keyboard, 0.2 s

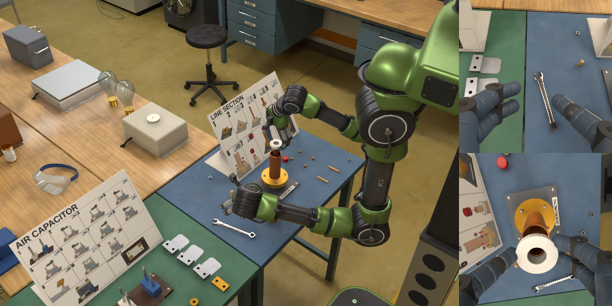R 133 1093 1292, 0 100 -1, 68 -1 -73, 38, tips 0 -27 145, 12 26 146, -12 29 146. L -32 1117 1018, -44 77 47, 73 0 68, 34, tips 0 27 145, 12 -25 147, -12 -25 146. Base. Camera 2200, -2 66 75, 100 4 0

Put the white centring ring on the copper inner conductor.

R> f9 x15
